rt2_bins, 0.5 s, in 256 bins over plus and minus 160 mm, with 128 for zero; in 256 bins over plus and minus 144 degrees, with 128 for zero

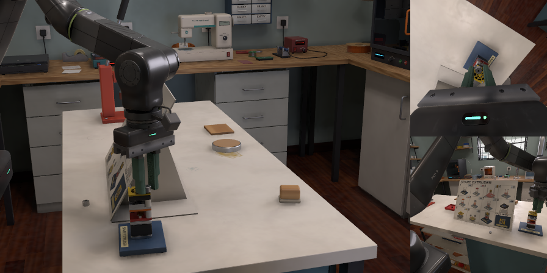R 534 -438 127, 0 0 -100, -80 -60 0, 21. Base. Camera 504 -1413 519, 14 95 -29, 99 -15 -2

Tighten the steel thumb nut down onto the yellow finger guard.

0 128 128 128 128 128 119 233 128 128 128
